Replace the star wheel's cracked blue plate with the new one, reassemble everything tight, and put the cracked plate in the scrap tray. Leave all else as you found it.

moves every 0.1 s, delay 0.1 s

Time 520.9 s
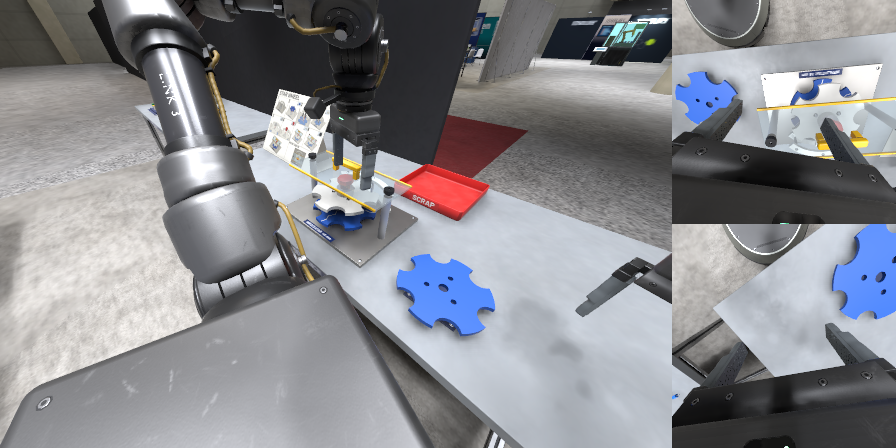C540 R590569276500600500457500590110e571476212 L508555359500600500457500590110e446482345 E564540

hold
R500498500 L500498500
R500495500e500495500 L500494500e500495500
R500489500e500489500 L500489499e500489501
R500483499e501482500 L500483499e500483501
R500479499e500479500 L500479500e500479500
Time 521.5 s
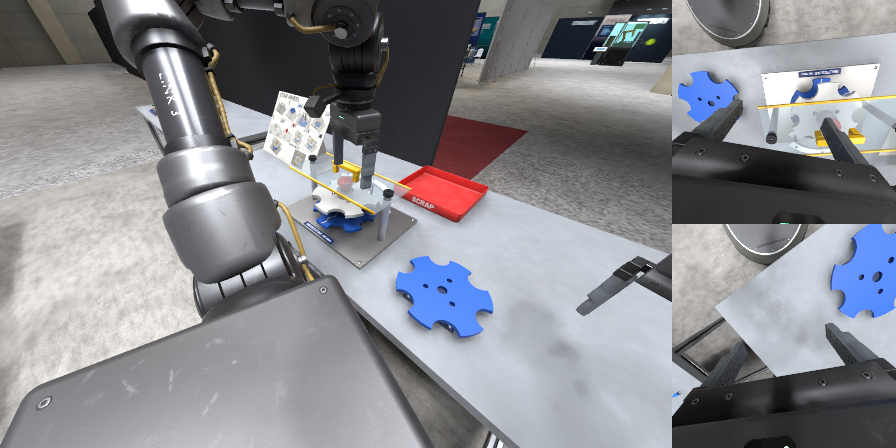C540 R591568276500600500457500590110e571476212 L508554359500600500457500590110e446482344 E564540

R500475500e499477499 L500474500e500476498
R500473500e498476499 L500473500e500475497
R499474500e499476499 L500474500e500476498
R500476500e500477499 L500476500e500477499
R500478500e500478500 L500477499e500478499
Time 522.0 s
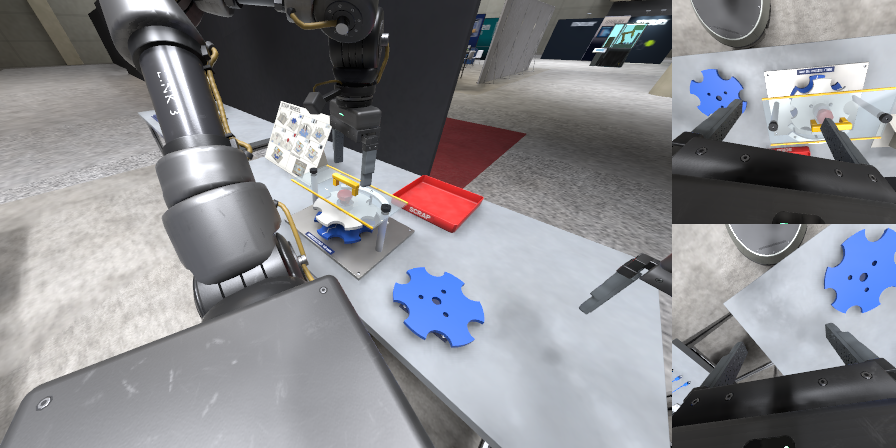C539 R590567276500600500457500590110e570475212 L508553359500600500457500590110e446481344 E564540

R500479500e500479500 L500479500e500479500
R500480500e500479500 L500481500e500480501
R500479500e500479500 L500480500e500479500
R500479499e500479500 L500479500e500479500
R500478499e500478500 L500478500e500478500
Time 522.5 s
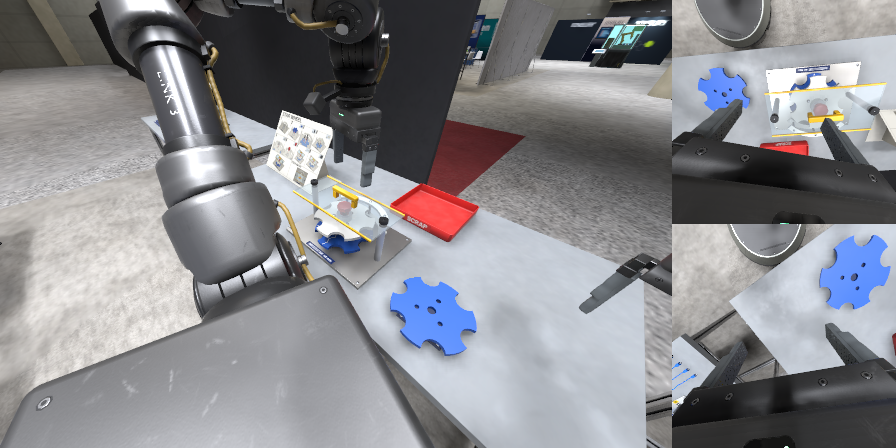C540 R590567276500600500457500590110e570475212 L508553359500600500457500590110e446481343 E564540

R500478500e500478500 L500477499e500478500
R500479500e501479501 L500479499e500479501
R500480500e501479500 L500479500e500479501
R500478500e500478500 L500478500e500478500
R500477500e499477500 L500477500e500477499
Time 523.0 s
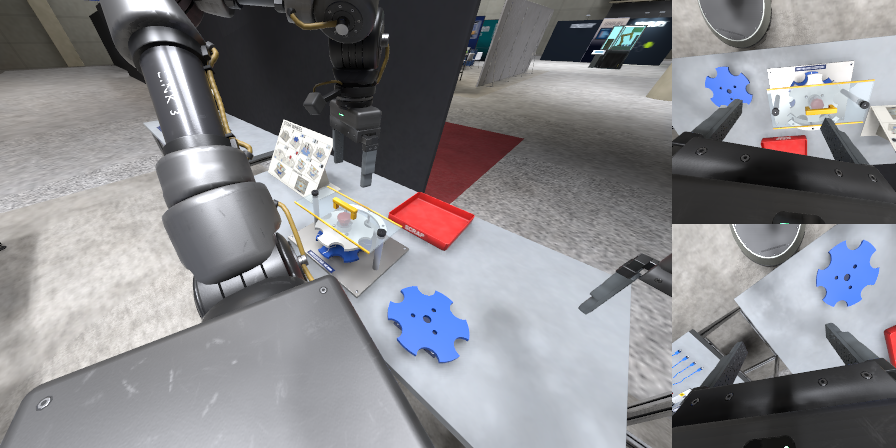C540 R590567276500600500457500590110e570475212 L508553359500600500457500590110e446481343 E564540

R500478499e500478500 L500478499e500478500
R500479499e501478500 L500479499e500479501
R500479500e501478500 L500479500e500479501
R500481500e501479501 L500481500e500479502
R500485500e502481502 L500485500e499482503
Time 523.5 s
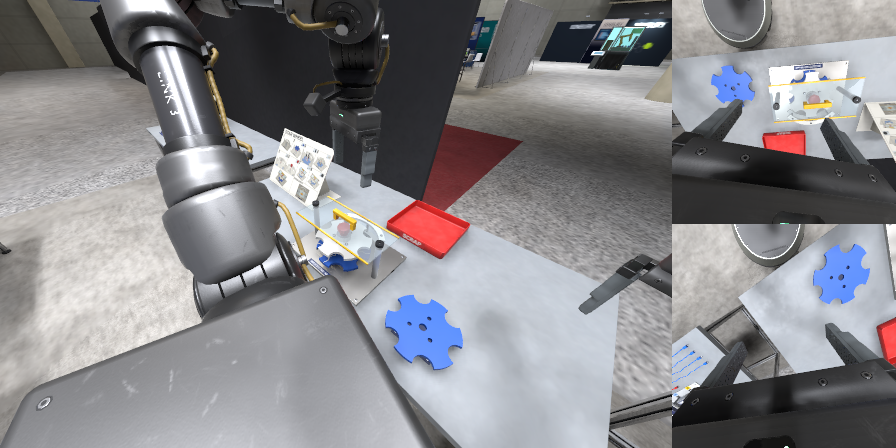C539 R590568276500600500457500590110e571475212 L508554359500600500457500590110e446482344 E564540

R500490500e501487501 L500490500e500488503
hold
hold
hold
B500500502
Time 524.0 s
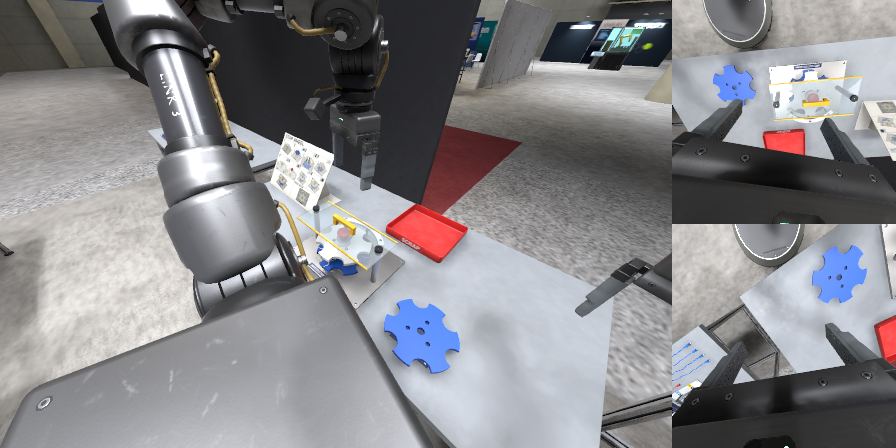C540 R590569276500600500457500590110e571476212 L508555359500600500457500590110e446482345 E564540

B500500507
B500500514
B500500522
B500500529
L498500500 B500500536
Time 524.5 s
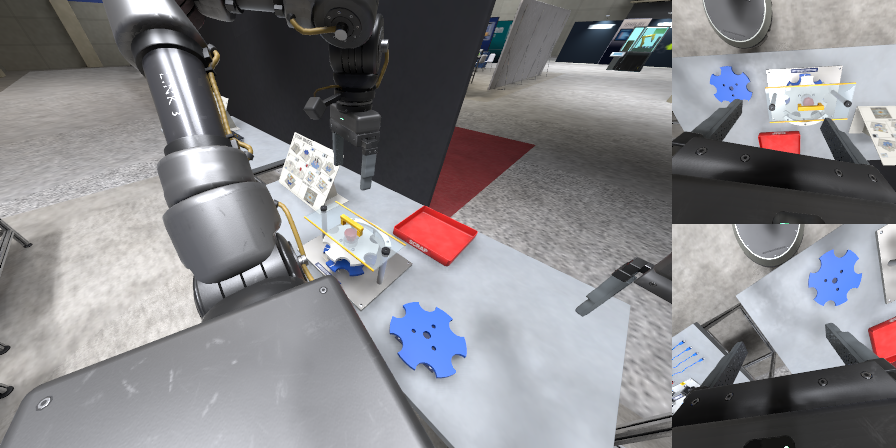C539 R590569276500600500457500590110e571476213 L508555359500600500457500590110e446482345 E564540

B500500543
R499500500 B500500549
L499499500 B500500555
B500500560
B500500565
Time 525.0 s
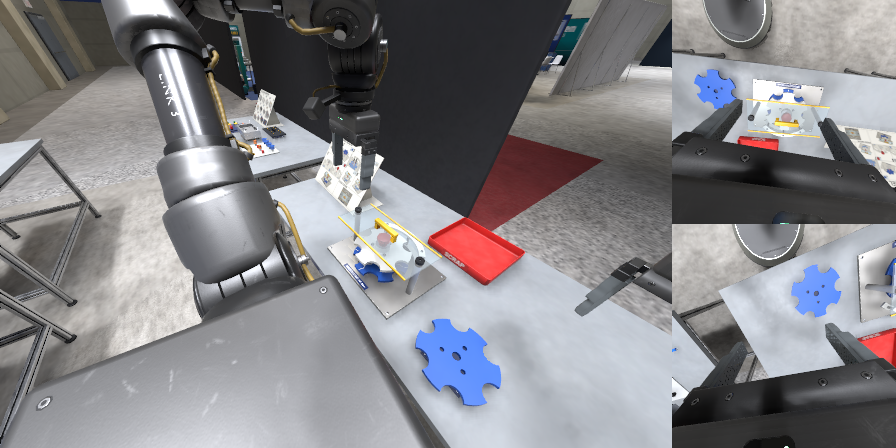C539 R590569276500600500457500590110e571476213 L508555359500600500457500590110e445482345 E564540

R499499500 L499500500 B500500570
B500500575
R499499500 B500500578
B500500580
B500500582
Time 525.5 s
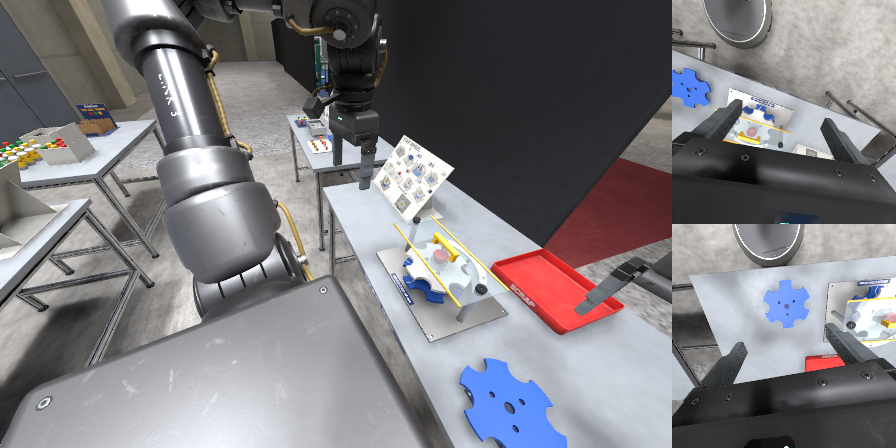C540 R590569276500600500457500590110e571476213 L508555359500600500457500590110e445482344 E564540

R500500500 B500500584
B500500586
B500500586
B500500586
B500500586
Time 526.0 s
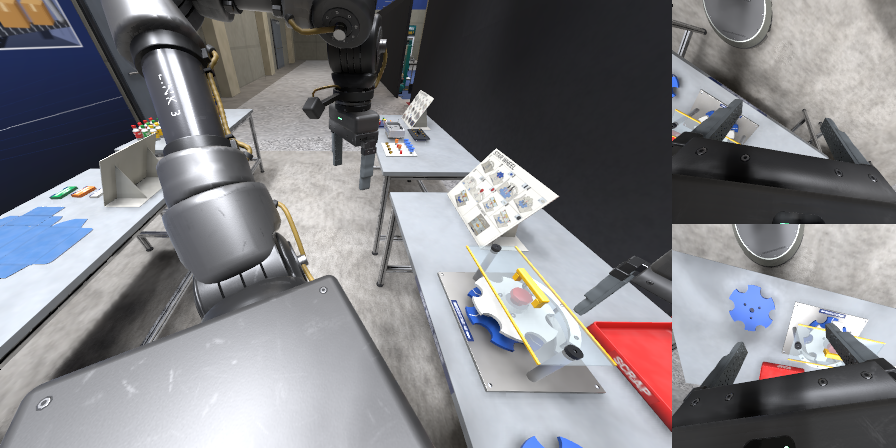C540 R590569276500600500457500590110e571476213 L508555359500600500457500590110e445482344 E564540

B500500585
B500500582
B500500579
B500500576
B500500573
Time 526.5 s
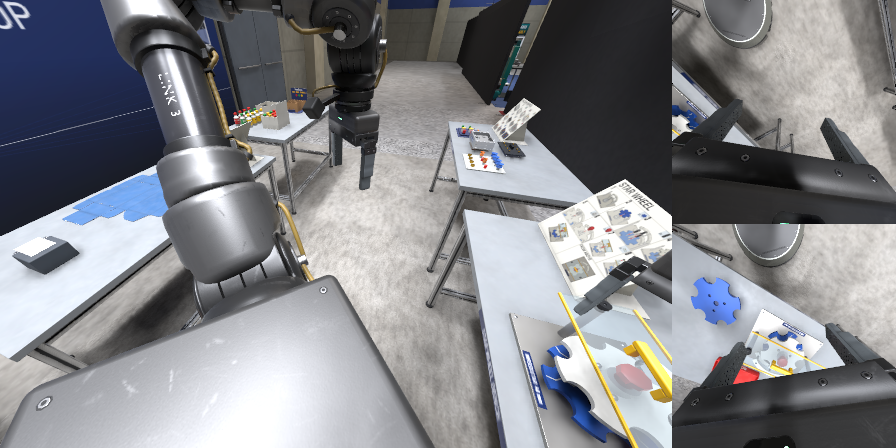C540 R590569276500600500457500590110e571476213 L508555359500600500457500590110e445482344 E564540

B500500568
B500500563
B500500559
B500500553
R501500498 B500500547
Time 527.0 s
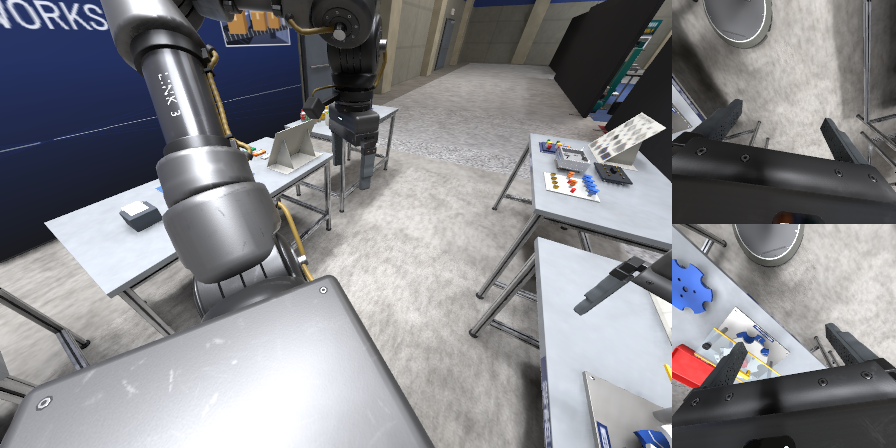C540 R590569276500600500457500590110e571476213 L508555359500600500457500590110e445482344 E564540

B500500540
L501499499 B500500533
B500500527
B500500519
L501500499 B500500512
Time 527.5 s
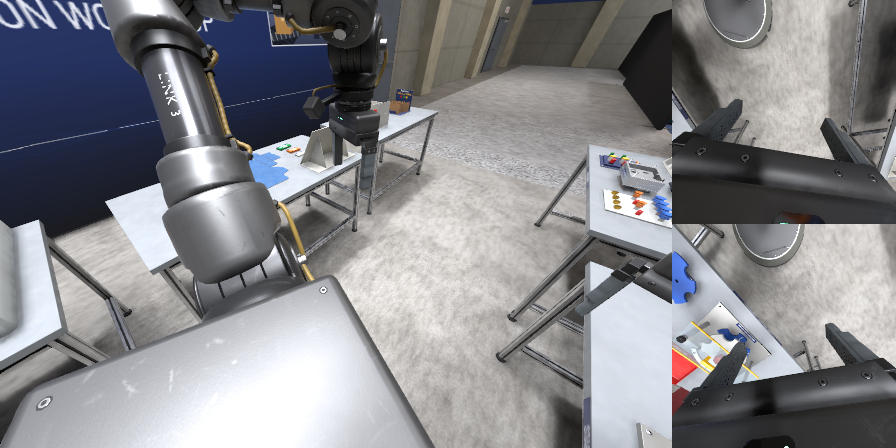C540 R590569276500600500457500590110e571476213 L508555359500600500457500590110e445482344 E564540

R501500499 L502500499
B505500501
B514500499
B524500499
B533500499
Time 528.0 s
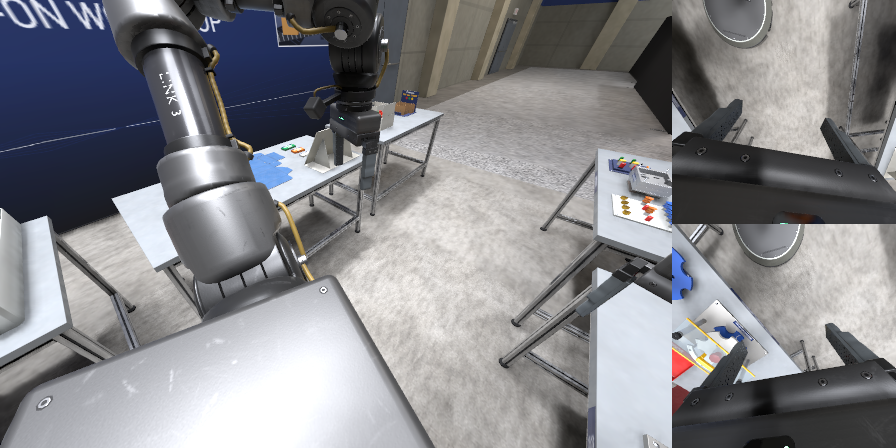C539 R591568276501600500457500590110e572476213 L508554359500600500457500590110e447482345 E565540

R504502502 B542500499
L503501502 B550500500
B557500500
B562500500
B566500499
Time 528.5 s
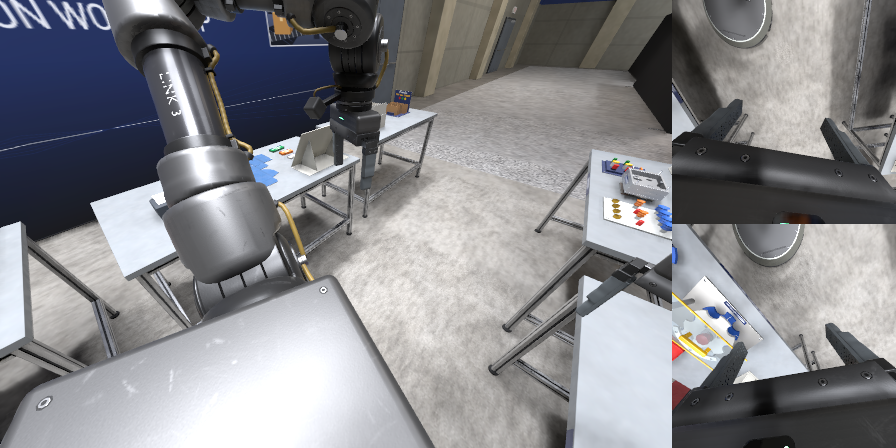C539 R591569276500600500457500590110e571476213 L508555359500600500457500590110e446482345 E564540

B569500499
B570500500
B570500500
B568500500
B565500499
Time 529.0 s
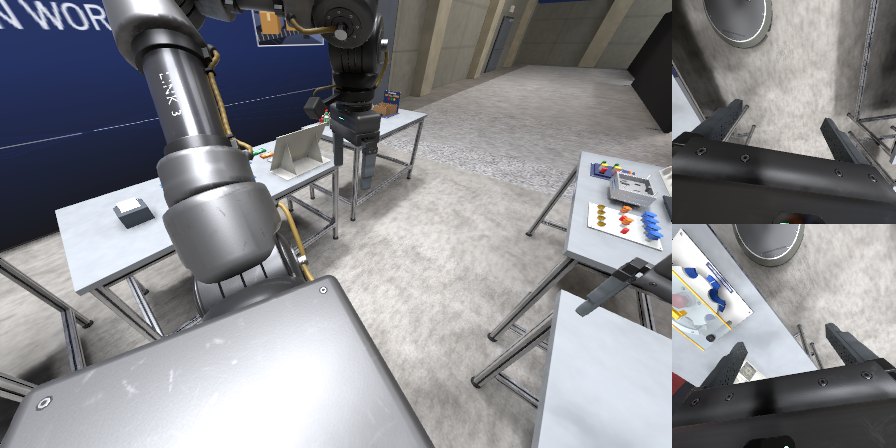C540 R590569276500600500457500590110e571476212 L508555359500600500457500590110e446482344 E564540

B560500500
B555500500
B547500500
B539500499
B531500500
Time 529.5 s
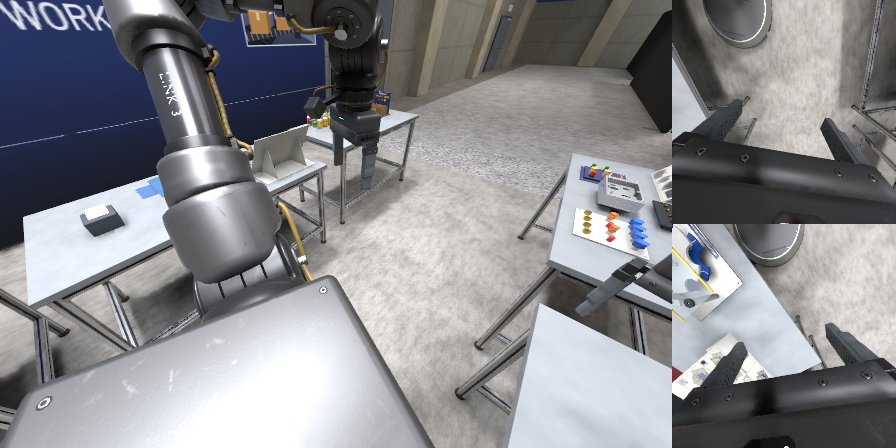C540 R590569276500600500457500590110e570476212 L508555359500600500457500590110e445482344 E564540

B521500500
B510500500
B503500497
B500500491
B499500482
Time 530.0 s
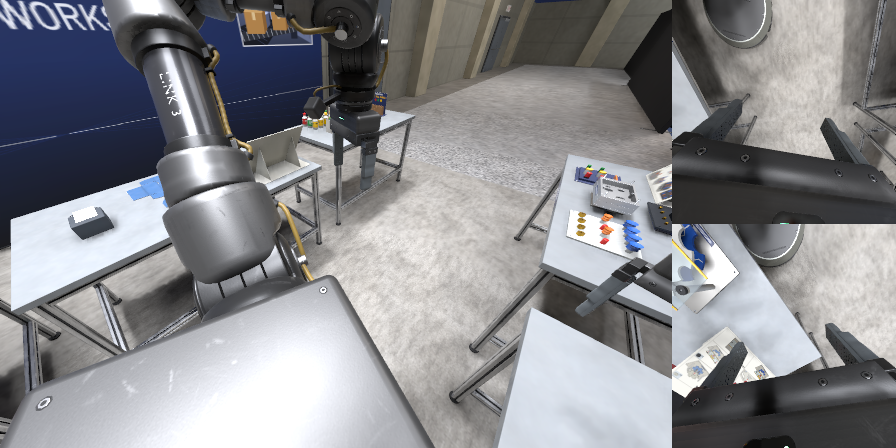C540 R590569276500600500457500590110e571476212 L508555359500600500457500590110e446482344 E564540

B499500472
R503501499 B500500463
L503500499 B500500455
L502500499 B500500447
B500500440
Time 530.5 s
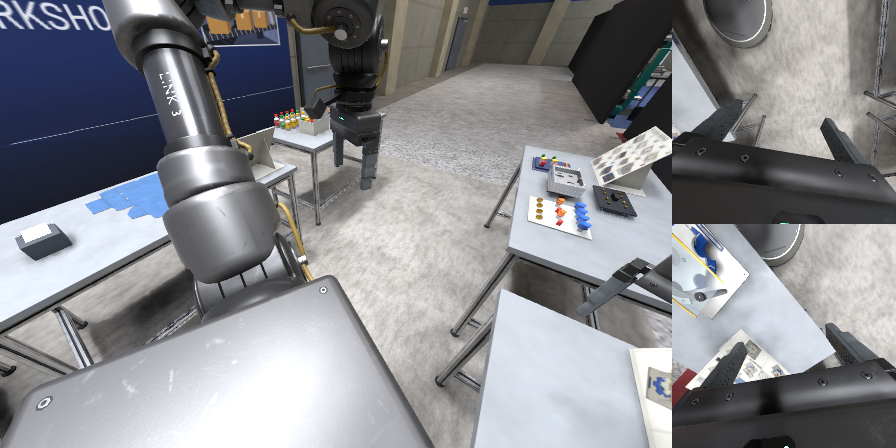C540 R590569275500600500457500590110e571476212 L508555359500600500457500590110e446482344 E564540

R500499498 L500499499 B500500434
B500500429
B500500425
L501500499 B500500421
B500500418
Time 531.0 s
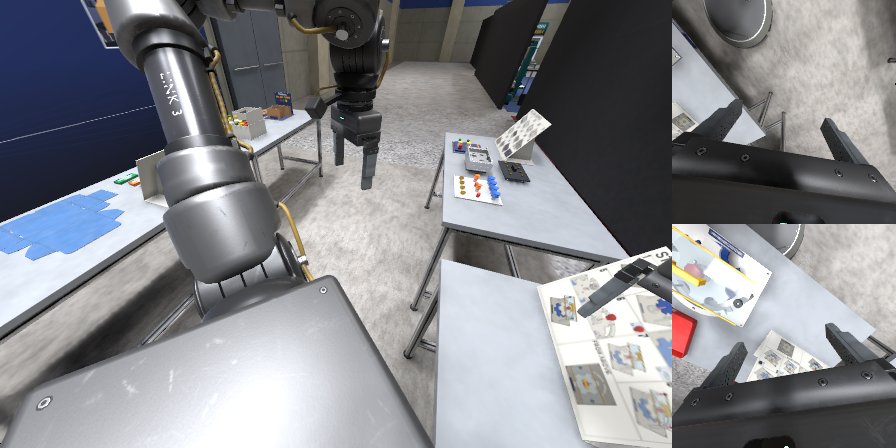C540 R591569275500600500457500590110e571476212 L508555359500600500457500590110e446482344 E564540

B500500416
B500500416
B500500418
B500500419
B500500421
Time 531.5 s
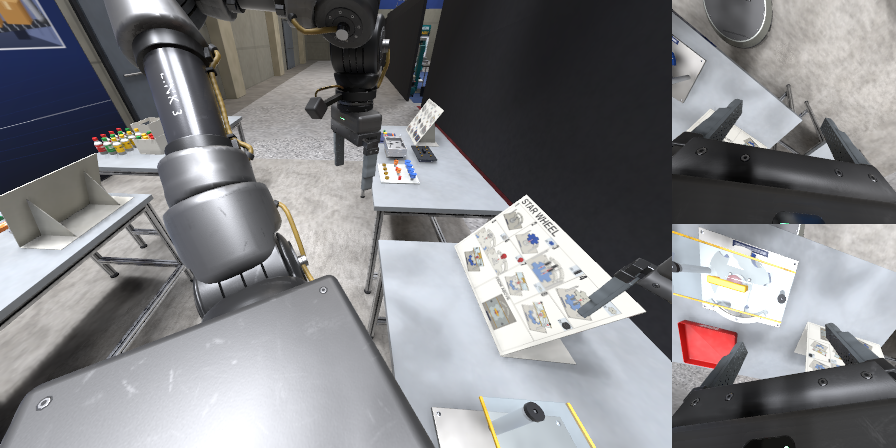C540 R591569275500600500457500590110e571476212 L509555359500600500457500590110e446482345 E564540

B500500426
B500500431
B500500436
B500500443
B500500451
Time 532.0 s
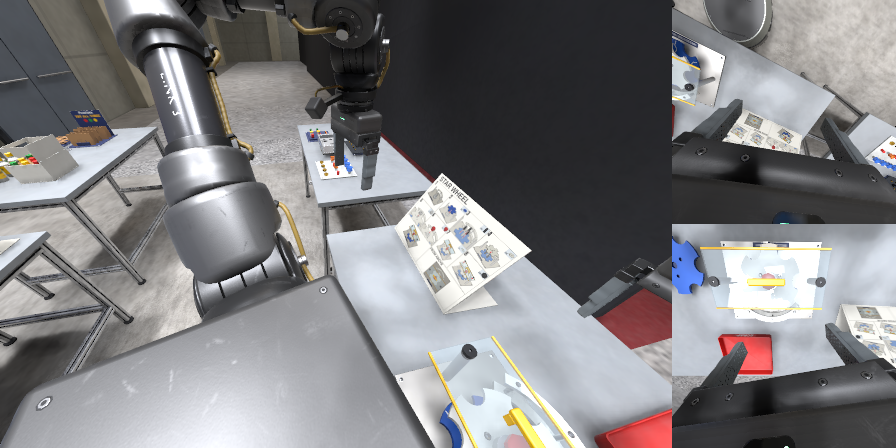C539 R591569275500600500457500590110e571476212 L509555359500600500457500590110e446482345 E564540

B500500458
R499500501 B500500466
L499500500 B500500476
L498500500 B500500485
R499500501 B500500494
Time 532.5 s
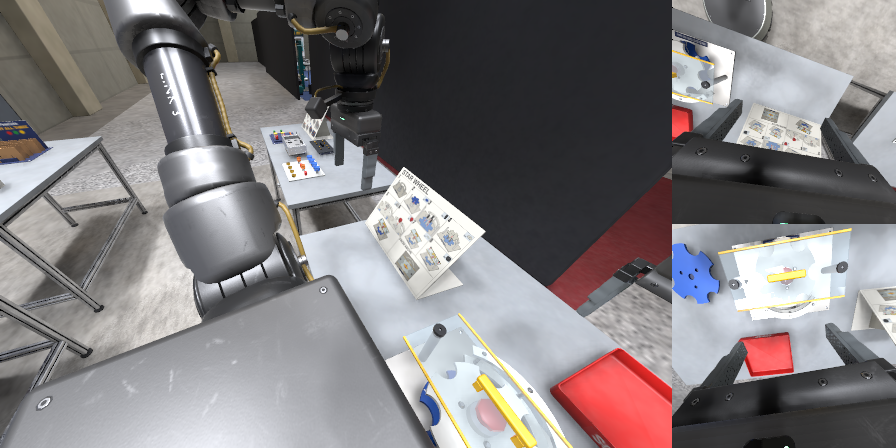C539 R591569275500600500457500590110e571476213 L508555359500600500457500590110e446482345 E564540

L498500501
hold
hold
hold
R500499499
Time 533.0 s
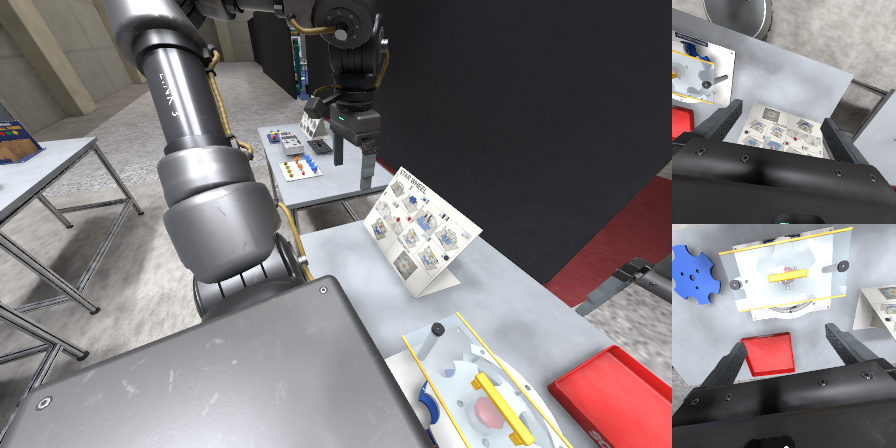C540 R591569276500600500457500590110e571476213 L508555359500600500457500590110e446482345 E564540

hold
hold
hold
E493502
E472506
E441513
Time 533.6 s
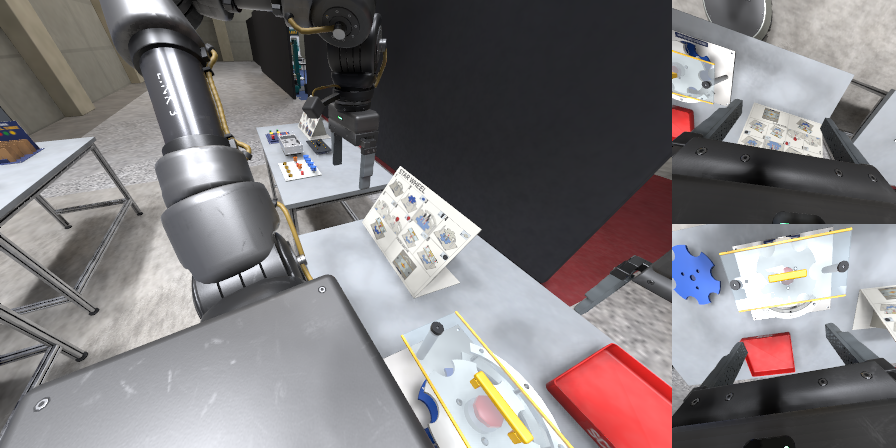C540 R589568279500600500454500589110e571475215 L504555360500600500454500589110e442482343 E563540

E407521
E378528
E359532
E354533
E361532
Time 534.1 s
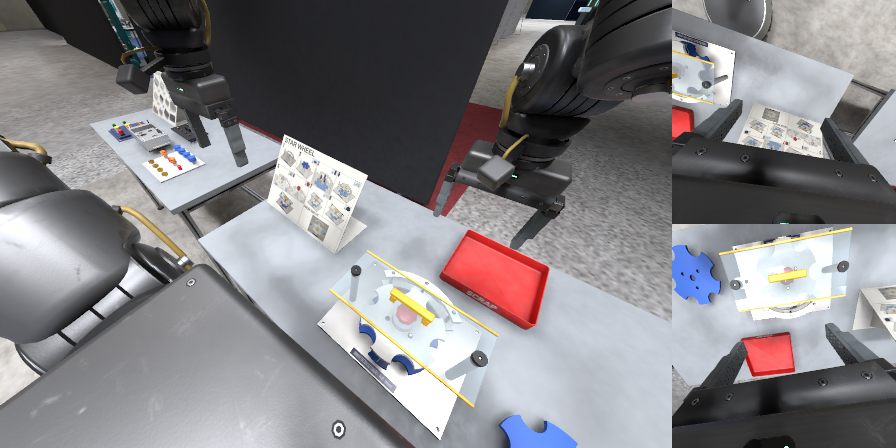C548 R543566322500600500411500546110e566473260 L427552339500600500411500545110e386479290 E527548

E380528
E409521
E445512
hold
hold
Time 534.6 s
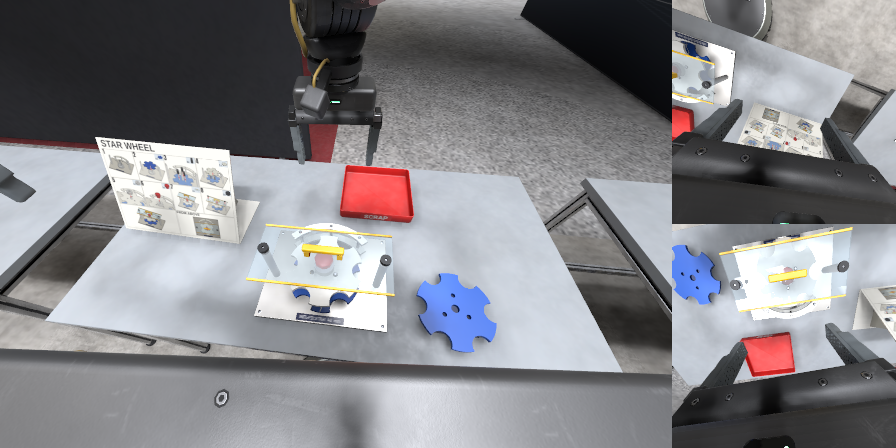C554 R498564334500600500400500501110e546471288 L386550297500600500400500501110e372477234 E501554

hold
hold
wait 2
R502500499500506500460
R504500497500513500460
R508500494500525500460
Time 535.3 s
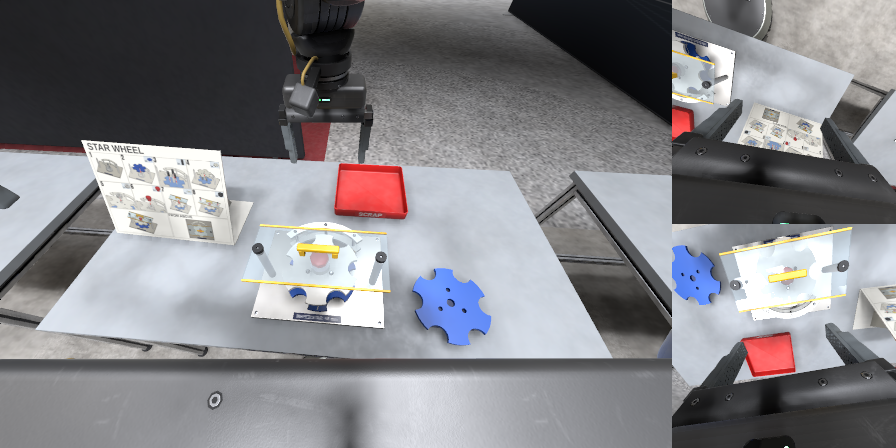C554 R497564333500600500400500505108e546471289 L385550295500600500400500500110e372477233 E500554

R512500492500536500460e523502511
R516501490500546500460e528504513
R518502489500551500471e527503510
R518504488500553500500e524502507
R517504487500553500500e524503507
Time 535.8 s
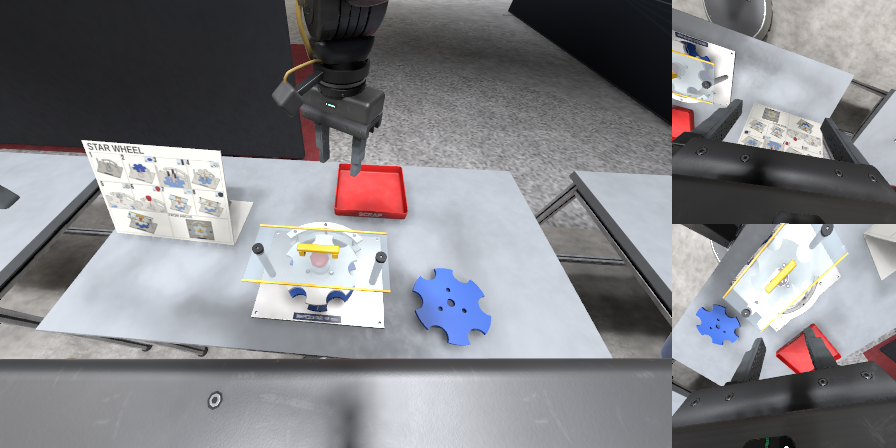C554 R504564329500600500428500570043e558472294 L385550295500600500400500500110e372477233 E500554

R517505487500553500500e523505507
R517506488500554500500e522505507
R517509488500554500500e521506508
R518511488499554500500e520507508
R518513488499553500500
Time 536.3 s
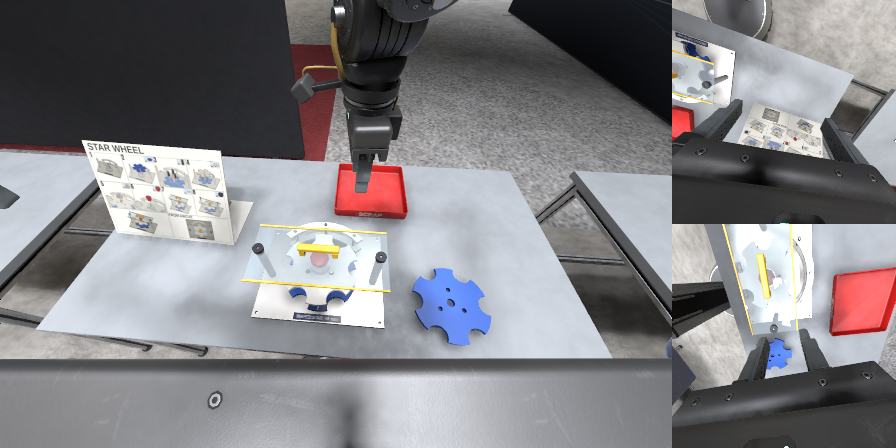C554 R512568322500600500515500599043e570475298 L385550295500600500400500500110e372477233 E500554

R517515488500553500500
R517519488500553500500
R517523488500553500500e514512511
R517531488500554500500e511514513
R516538488500551500500e507519517
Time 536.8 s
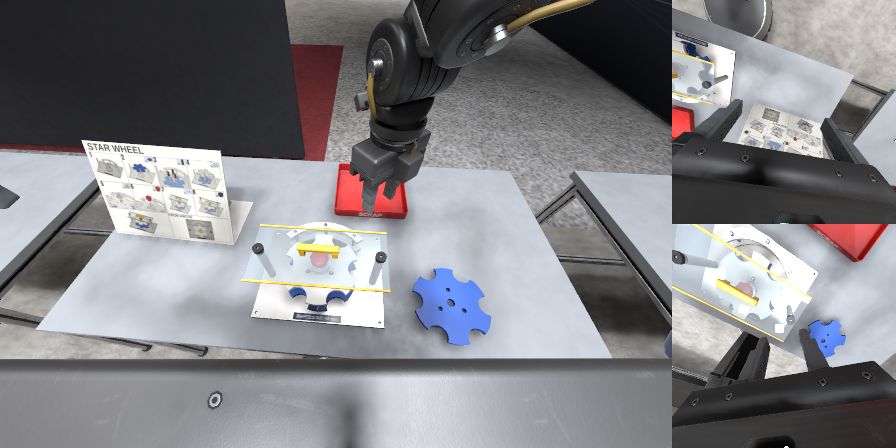C554 R521578316500600500589500546043e578481304 L385550295500600500400500500110e372477233 E500554

R514545490499544500500e502525523
R511548493499534500500e497529525
R507544495500522500500
R503536497500512500500
R501524499500505500500
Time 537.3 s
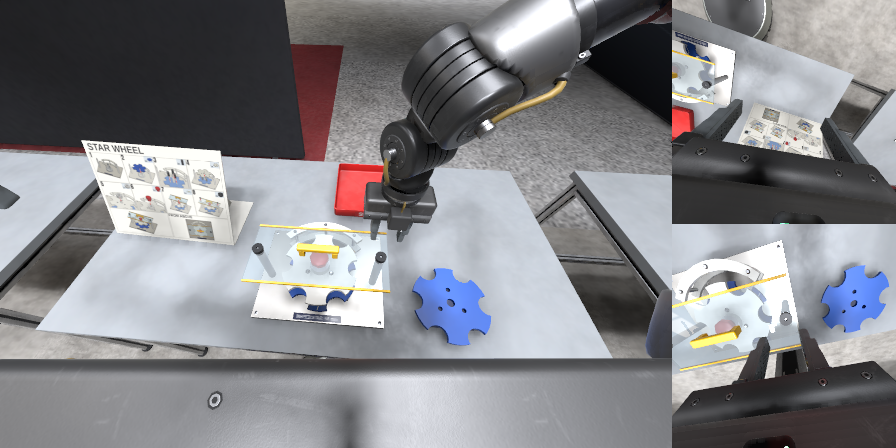C554 R527600312500600500599500486043e577494315 L385550295500600500400500500110e372477233 E500554

R501517499
R501510499
R501505500501500500500
R500502500
hold
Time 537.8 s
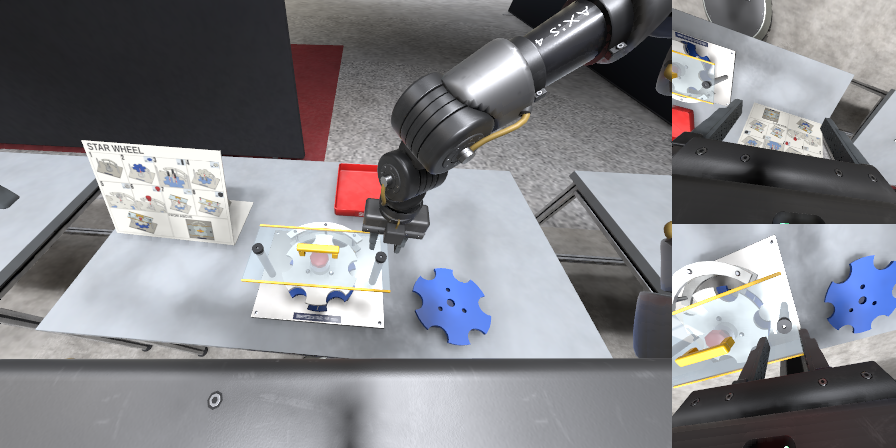C554 R527607312500600500599500484043e575498318 L385550295500600500400500500110e372477233 E500554

hold
hold
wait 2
L499500499500501500500
L496502498501502499500
L494503497502503498500
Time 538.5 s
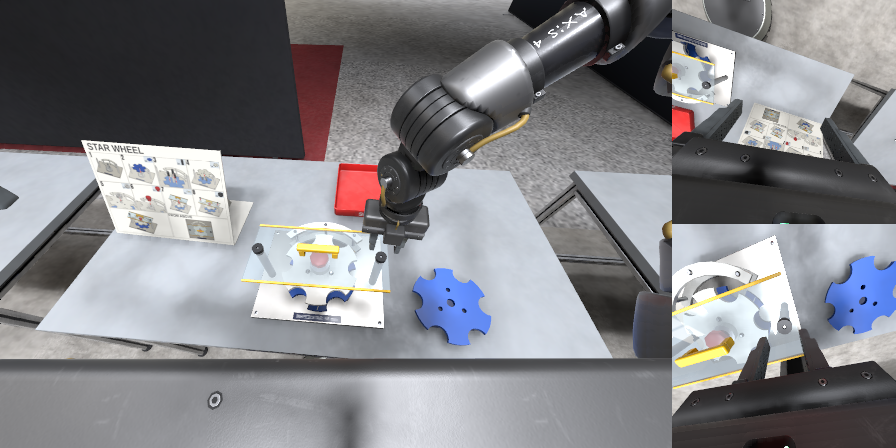C554 R527607312500600500599500484043e575498318 L385550295500600500400500501110e371478232 E500554

L491505495502505497500
L489506494503507496500e490511486
L487509493504509495500e488515484
L487511492504511495500e485519482
L487515492505512494500e483523483
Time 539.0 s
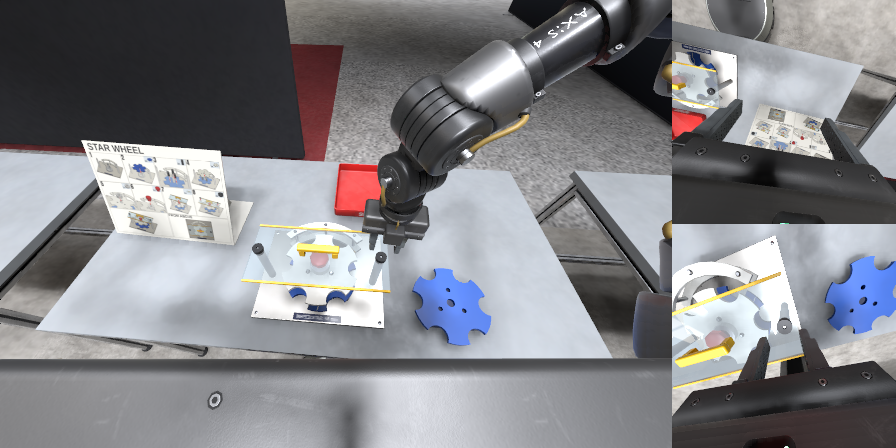C554 R527607312500600500599500484043e575498318 L379554292508599505401508515110e365485225 E500554

L487518493506514494500
L487521493507517493500
L490525494508520493500
L493528496509522493500
L497531498510524493500e480541491
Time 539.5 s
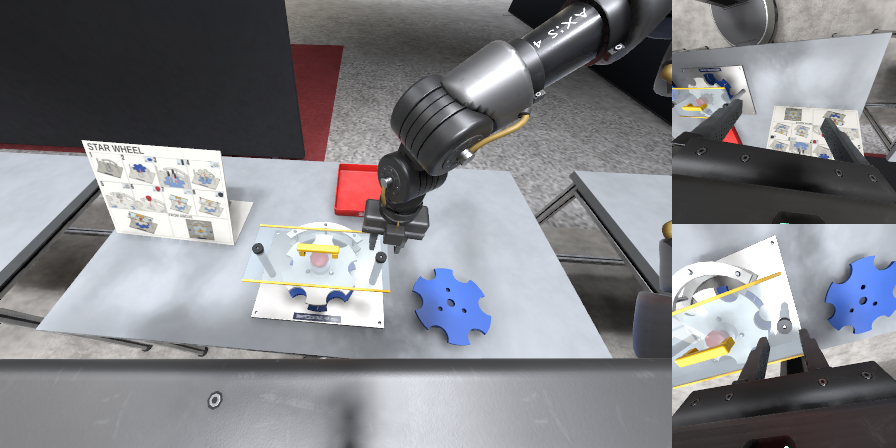C554 R527607312500600500599500484043e575498318 L374565289524596513413516546110e355502216 E500554

L501533501511526494500e480544496
L506534505512528494500e481546502
L510535509513531495500e482546508
L515535512515534495500e484546514
L520534515516536496500e485544518
